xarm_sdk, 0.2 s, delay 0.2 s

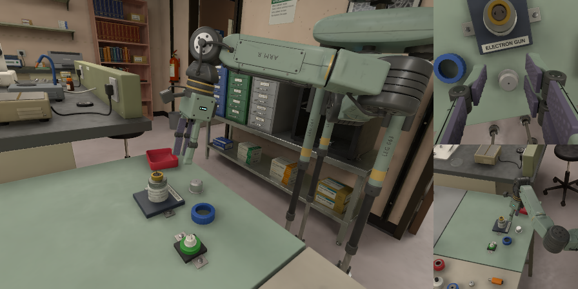R 769 -206 119, 20 -8 -98, -35 -94 0, 42. Camera 1071 175 333, -69 -63 -36, -69 72 6
arm.set_servo_cartesian([769.0, -205.8, 118.9, 179.9, -12.7, -20.7])
arm.set_gripper_position(300)

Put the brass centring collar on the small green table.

arm.set_servo_cartesian([833.4, -221.7, 106.1, 179.8, -0.9, -19.8])
